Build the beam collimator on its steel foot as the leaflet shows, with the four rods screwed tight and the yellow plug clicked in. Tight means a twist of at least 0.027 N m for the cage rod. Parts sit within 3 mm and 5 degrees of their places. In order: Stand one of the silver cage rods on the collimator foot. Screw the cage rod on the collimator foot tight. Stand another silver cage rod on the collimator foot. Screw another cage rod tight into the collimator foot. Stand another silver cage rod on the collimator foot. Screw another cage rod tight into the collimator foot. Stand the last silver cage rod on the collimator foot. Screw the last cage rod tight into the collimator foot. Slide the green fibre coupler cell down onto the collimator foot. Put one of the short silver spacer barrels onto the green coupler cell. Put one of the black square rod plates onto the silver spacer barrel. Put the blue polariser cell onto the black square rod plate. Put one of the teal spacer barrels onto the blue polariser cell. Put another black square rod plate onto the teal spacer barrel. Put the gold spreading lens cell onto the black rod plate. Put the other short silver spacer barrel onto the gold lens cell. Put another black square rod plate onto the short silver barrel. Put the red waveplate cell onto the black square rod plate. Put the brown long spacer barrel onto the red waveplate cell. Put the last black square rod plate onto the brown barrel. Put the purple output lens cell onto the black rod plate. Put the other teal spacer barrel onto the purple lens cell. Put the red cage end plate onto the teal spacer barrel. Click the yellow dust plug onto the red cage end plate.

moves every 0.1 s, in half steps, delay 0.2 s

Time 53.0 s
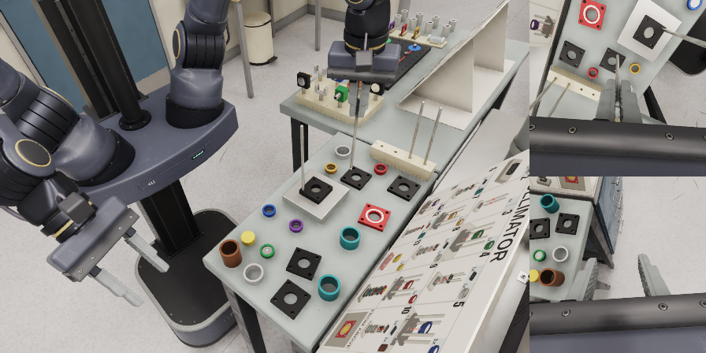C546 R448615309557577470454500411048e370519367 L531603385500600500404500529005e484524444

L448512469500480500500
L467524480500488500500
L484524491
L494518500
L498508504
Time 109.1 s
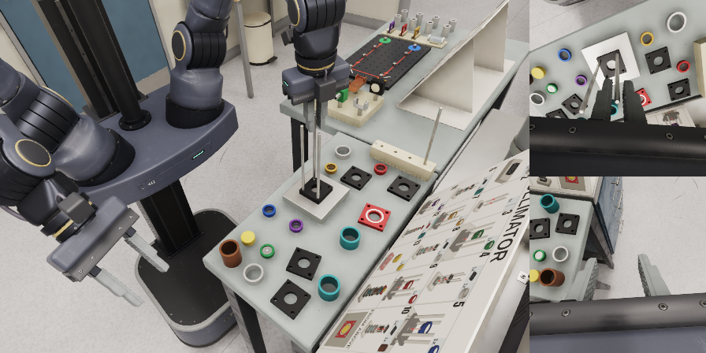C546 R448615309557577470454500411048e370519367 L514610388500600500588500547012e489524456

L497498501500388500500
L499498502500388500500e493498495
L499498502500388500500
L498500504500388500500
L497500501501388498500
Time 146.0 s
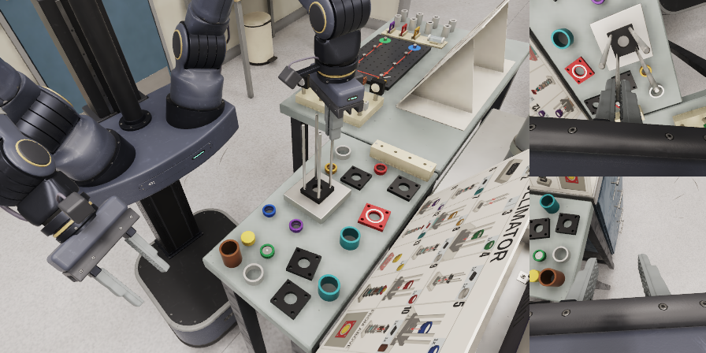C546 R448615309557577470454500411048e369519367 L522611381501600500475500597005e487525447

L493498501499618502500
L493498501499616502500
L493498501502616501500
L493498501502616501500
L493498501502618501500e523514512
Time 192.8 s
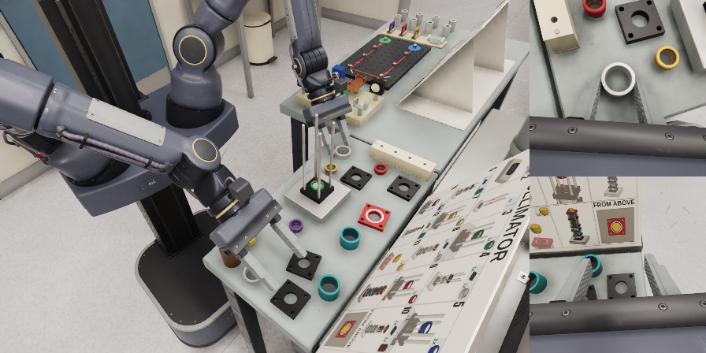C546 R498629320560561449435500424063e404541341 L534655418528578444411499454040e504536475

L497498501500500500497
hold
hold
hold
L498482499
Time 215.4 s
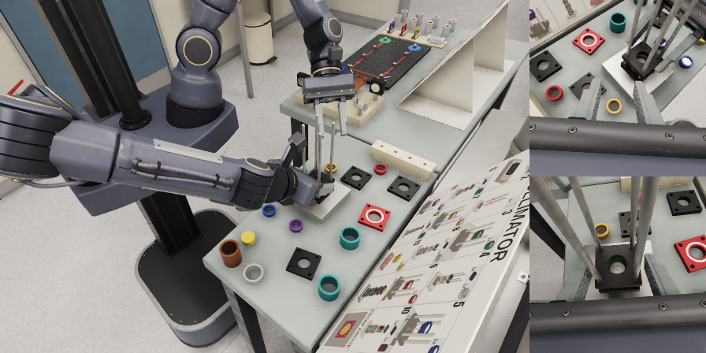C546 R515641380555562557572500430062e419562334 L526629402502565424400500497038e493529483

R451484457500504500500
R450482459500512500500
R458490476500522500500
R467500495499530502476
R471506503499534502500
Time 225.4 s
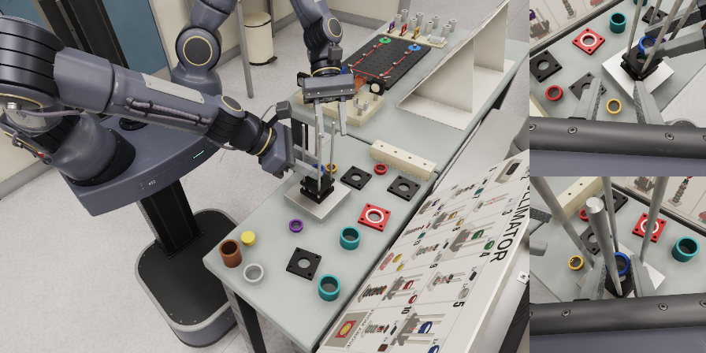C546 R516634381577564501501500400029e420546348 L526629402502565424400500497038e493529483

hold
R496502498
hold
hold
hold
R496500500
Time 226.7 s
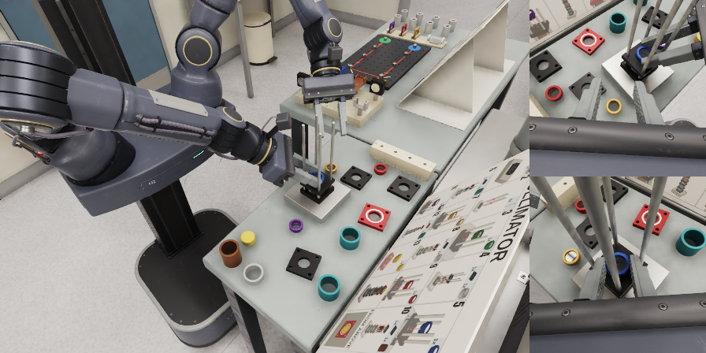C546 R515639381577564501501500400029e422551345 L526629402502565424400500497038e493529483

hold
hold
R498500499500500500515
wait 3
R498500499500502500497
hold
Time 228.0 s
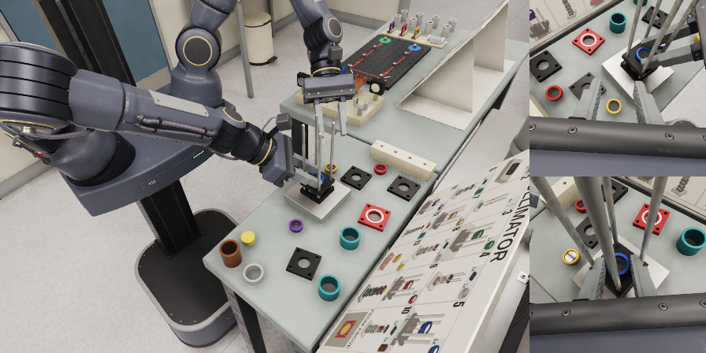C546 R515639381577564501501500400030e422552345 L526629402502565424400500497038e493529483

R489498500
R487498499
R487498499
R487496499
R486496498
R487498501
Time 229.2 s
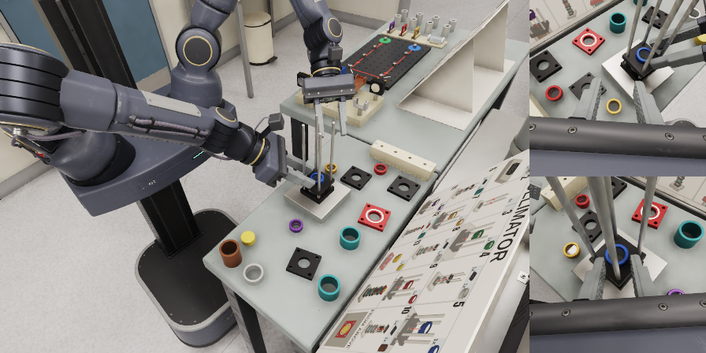C546 R512639381577564501501500400030e420551343 L526629402502565424400500497038e493529483

R457488499
R448482493
R447484476499498502500
R452492449498498504518
R470500427500498504500
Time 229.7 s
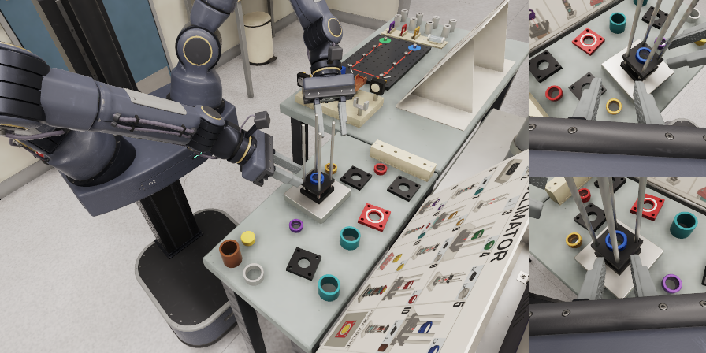C546 R504637381577564501501500400030e414548341 L526629402502565424400500497038e493529483

R494508413500500506500
R520510413500500506500
R539508419500498504500
R559508432500498504500
R575508447500500506500
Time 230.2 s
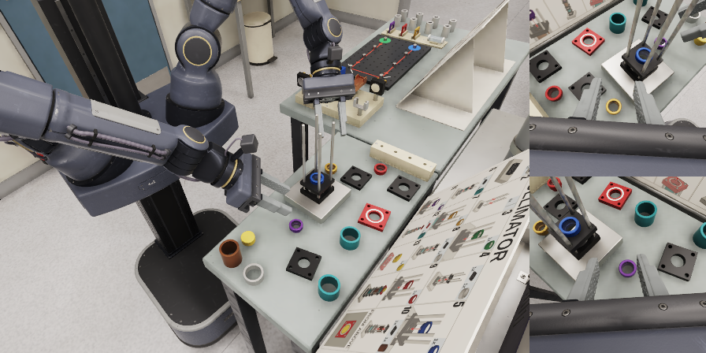C546 R499638362574567501502500400048e404545338 L526628401502565424400500497038e493529483

R581506473500500506500
R575504493
R563504500499500502500
R545502502499500502500
R529500504499500502500
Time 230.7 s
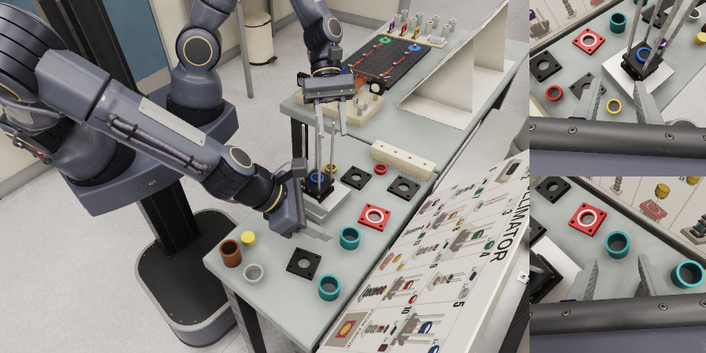C546 R519640350571571502503500400048e421544352 L526629402502565424400500497038e493529483

R516500503
R506498500
R500498500
hold
hold
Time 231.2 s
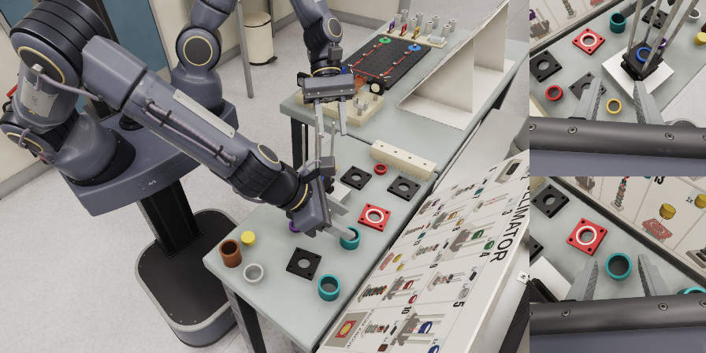C546 R527641350569572502503500400048e429545360 L526629402502565424400500497038e493529483

hold
R497514501
R497528501
R496536498
R496536498
R497530501
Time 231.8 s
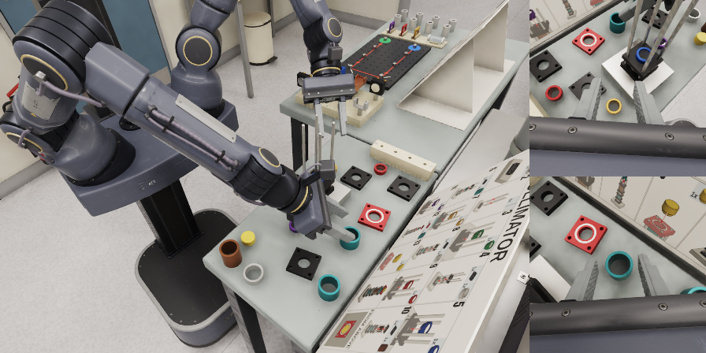C546 R527644350569572502503500400048e430547358 L526629402502565424400500497038e493529483

R497524501
R497516501
R496510498
hold
hold
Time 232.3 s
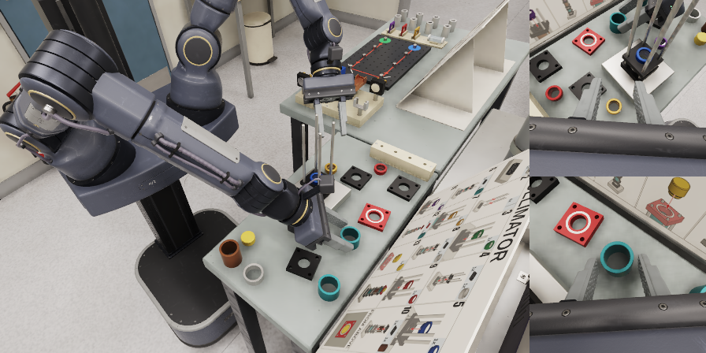C546 R527651350570572502503500400048e431554352 L526629402502565424400500497038e493529483

R497498501
hold
R497498501500500500497
hold
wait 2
R498498499500500500497
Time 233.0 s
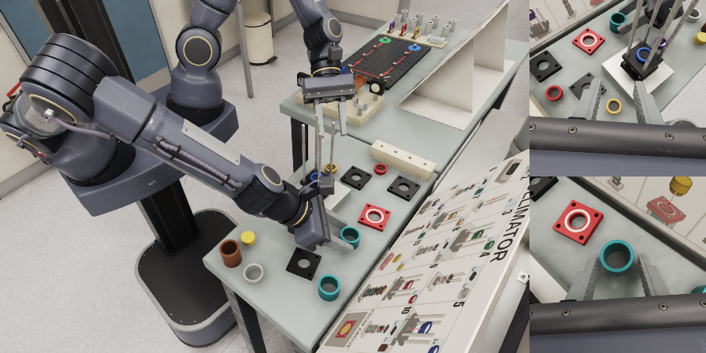C546 R527652350569572502503500400048e431554352 L526629402502565424400500497038e493529483

hold
R497498501500500500497
hold
R496498500500500500497
hold
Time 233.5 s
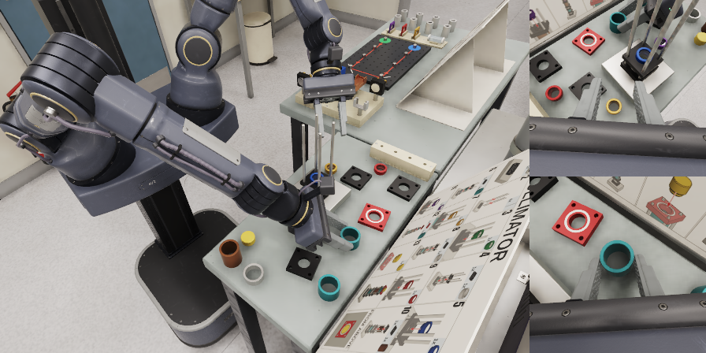C546 R527652350569572502503500400039e431554352 L526629402502565424400500497038e493529483

R497498501498500499497
hold
hold
hold
R496482498
R494462498
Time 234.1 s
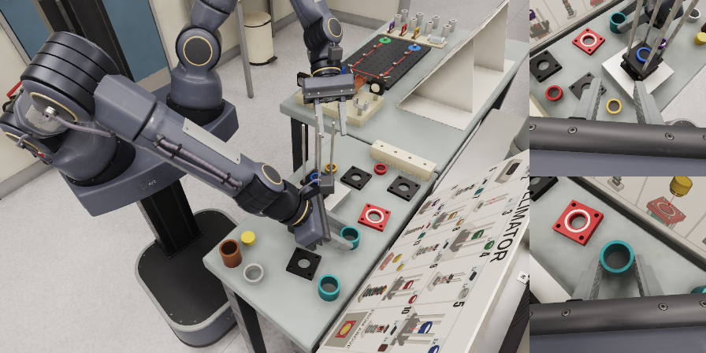C546 R527652350569572502503499400039e431554352 L526629402502565424400500497038e493529483

R486438498501500498500
R474426494
R462418486502500496500e450442511
R454416485500500496500e439442505
R446414484500500496500
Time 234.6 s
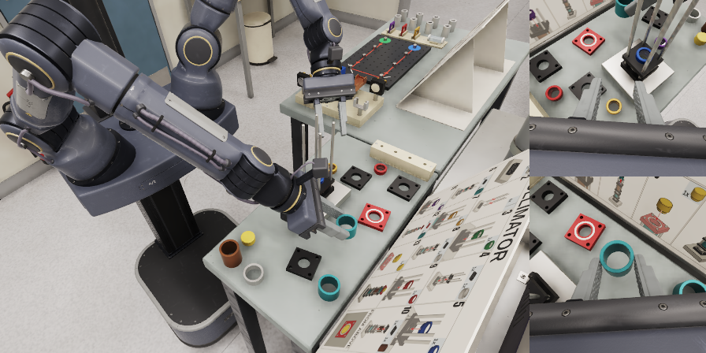C546 R523639349570571502503500400039e427545358 L526629402502565424400500497038e493529483

R446414488
R444418498502500496500
R441420510500500496500
R436422518500502496500
R438426528500502496500
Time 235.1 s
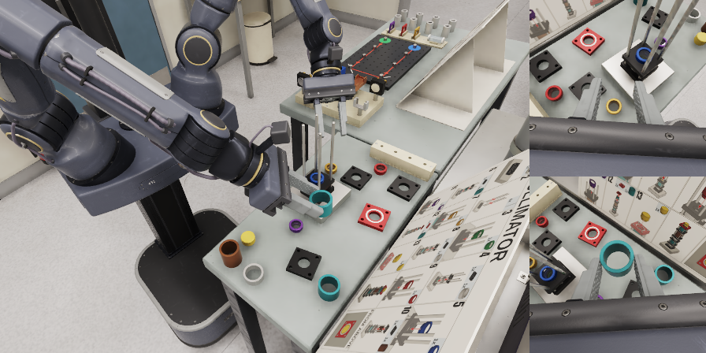C546 R510617347573568502503500400039e409529362 L526629402502565424400500497038e493529483

R441430542500500494500
R451440555500500494500
R461450571500500494500
R474460582500500494500
R492474581500502494500
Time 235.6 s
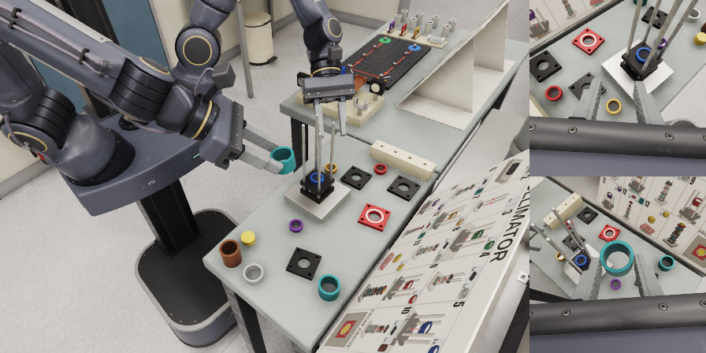C546 R495599358576564501502500400039e388518372 L526629402502565424400500497038e493529483

R509486576500502494500
R517494563500500496500
R517496548500500496500
R510496533
R504498521
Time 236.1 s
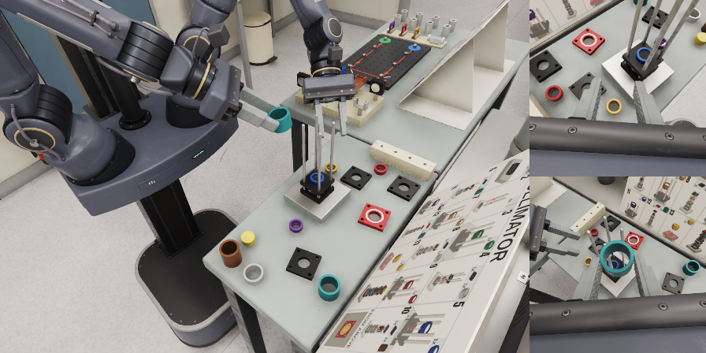C546 R496594377580561501501500400039e384515382 L526629402502565424400500497038e493529483

R501498509
hold
hold
hold
R514498502
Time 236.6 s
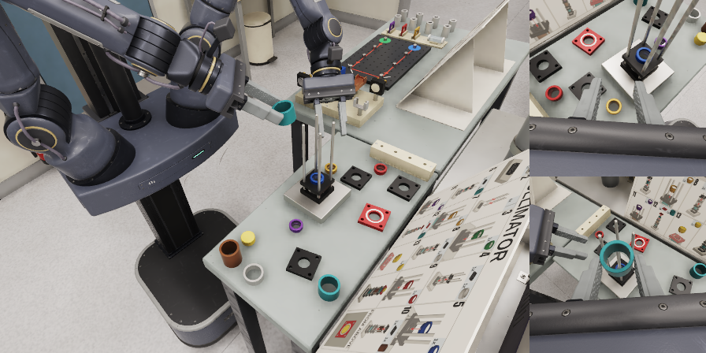C546 R498594381580560501501500400039e386515385 L526629402502565424400500497038e493529483

R536500502
R554504501
R558506501
R547514502
R527524503
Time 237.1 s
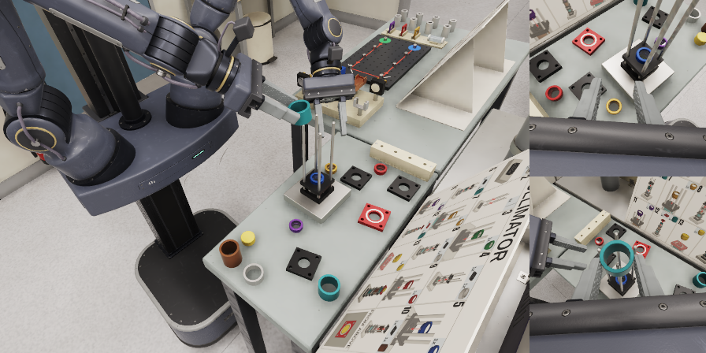C546 R507595381580560501501500400039e393516386 L526629402502565424400500497038e493529483

R511530500501500498500
R500528500
R496522498
R497514501
hold
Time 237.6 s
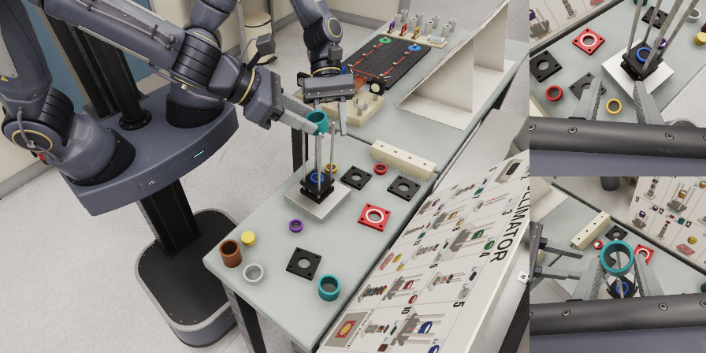C546 R513602381580560501501500400039e402520381 L526629402502565424400500497038e493529483

hold
hold
hold
R496500498
R496502498
R497506501
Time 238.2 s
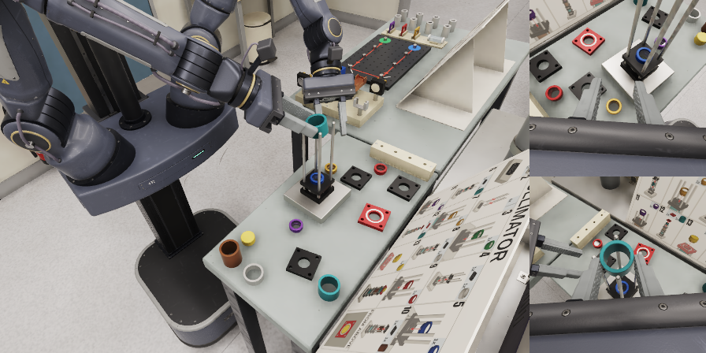C546 R513603381580560501501500400039e403521378 L526629402502565424400500497038e493529483

R497508501
R496508498
R496506500
hold
R497498501
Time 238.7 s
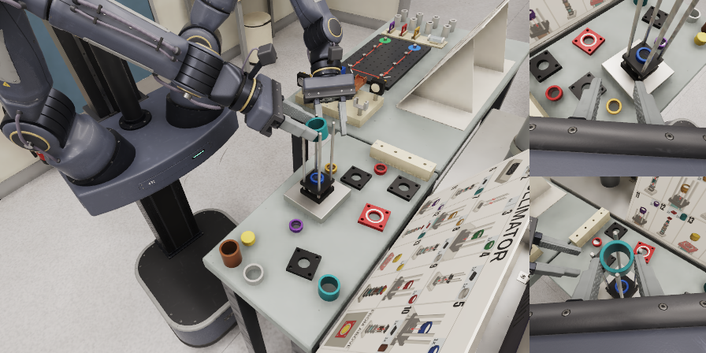C546 R513605381580560501501500400039e404522376 L526629402502565424400500497038e493529483

hold
hold
R498510499
R498526499
R496544498
R496556500e532534455
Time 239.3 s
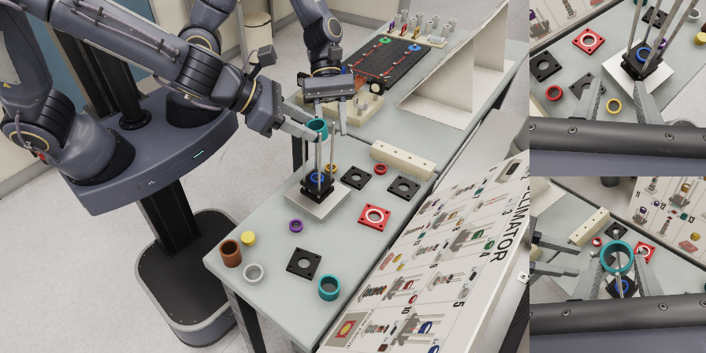C546 R513607381580560501501500400039e405522374 L526629402502565424400500497038e493529483

R497558501
R497558501
R497556501
R496554500
R496546500
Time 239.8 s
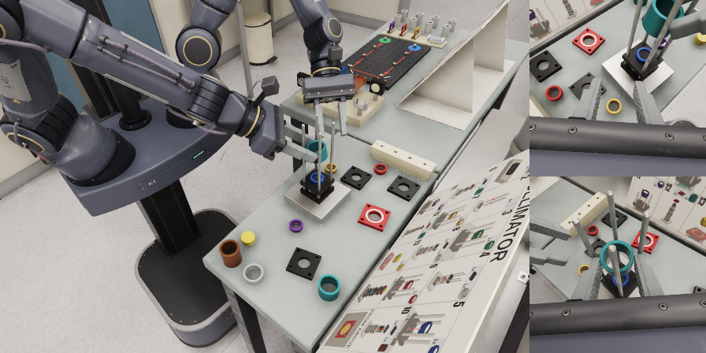C546 R513619381580560501501500400039e413531363 L526629402502565424400500497038e493529483

R496536498
R498522499
R498512499
R497506501
hold
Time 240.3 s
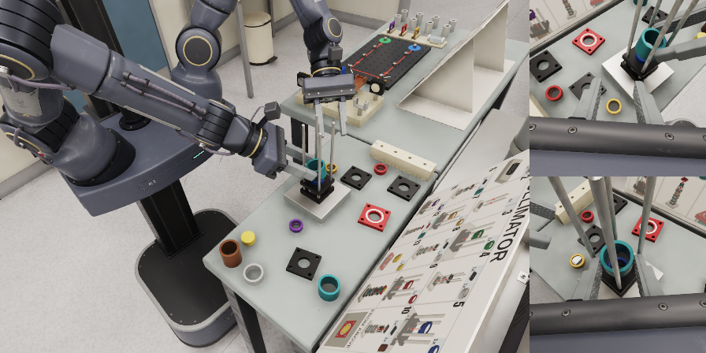C546 R513632381580560501501500400039e419539356 L526629402502565424400500497038e493529483

hold
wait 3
R497500501
R497504501
R496506500
R496506500
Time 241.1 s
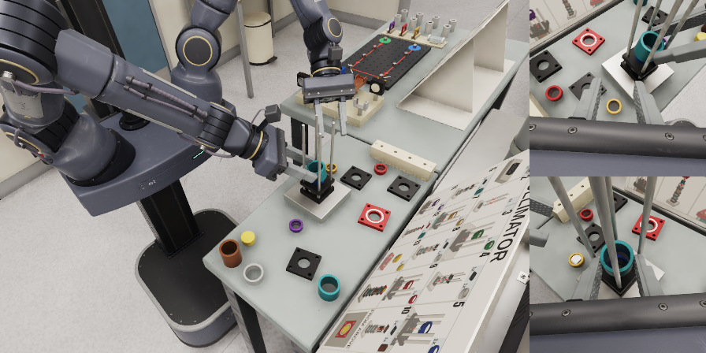C546 R513634381580560501501500400039e420540355 L526629402502565424400500497038e493529483

R497508501
R498508499
R498504499
hold
hold
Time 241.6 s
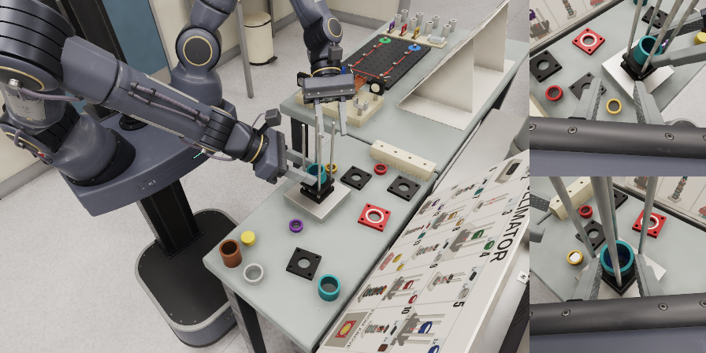C546 R513636381580560501501500400039e421542354 L526629402502565424400500497038e493529483

R496498500500500500507
hold
hold
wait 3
R485498500
R470494498
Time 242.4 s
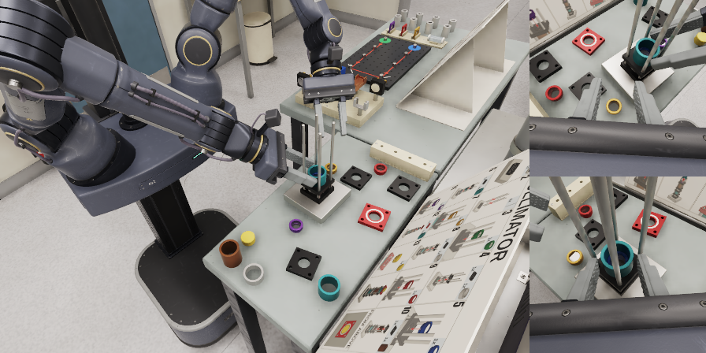C546 R513636381580560501501500400046e421542354 L526629402502565424400500497038e493529483

R455486498
R443484496
R439490474499510502500
R442502447500520504518e465476500
R457514421501528507500e476484501
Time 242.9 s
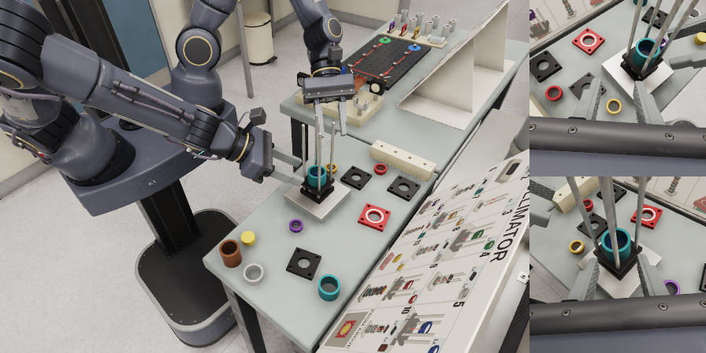C546 R504634381580560501501500400046e415539352 L526629402502565424400500497038e493529483

R475522405501532509500
R495526394501534509500
R513524397501530507500
R527520410501528507500
R534516425501524507500
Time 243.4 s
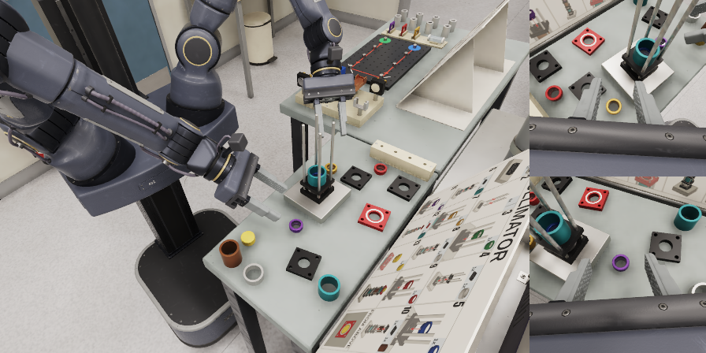C546 R495637363575564484479500402064e410537351 L526629402502565424400500497038e493529483

R532512444502518505500
R528508453501514503500
R519504471501510503500
R510502482
R503500493500502500500
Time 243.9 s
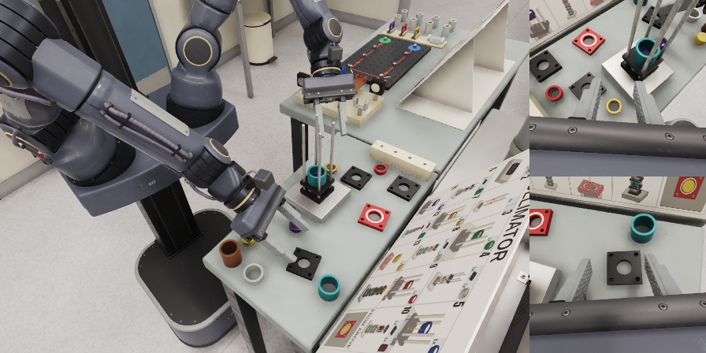C546 R504643340566569469458500409064e417540353 L526629402502565424400500497038e493529483

hold
R497498501
hold
hold
hold
R497514501
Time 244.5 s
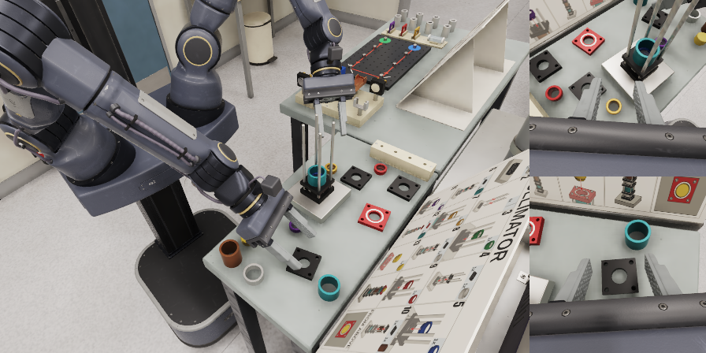C546 R505643338564569468455500411064e419540354 L526629402502565424400500497038e493529483

R497528501
R497536501
R497534501e517528485
R497532501
R497524501
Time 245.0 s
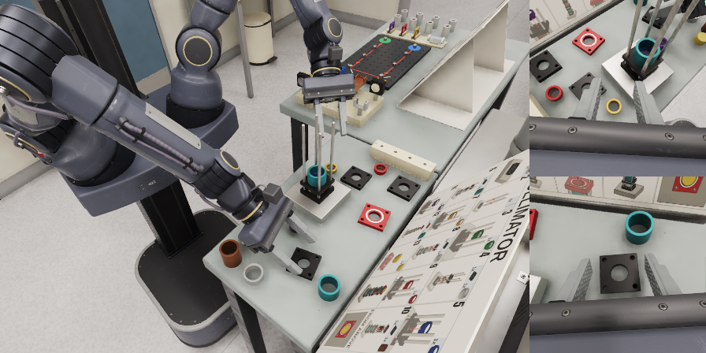C546 R505649338564569468455500411064e421544351 L526629402502565424400500497038e493529483

R497516501
R498508499
hold
hold
hold
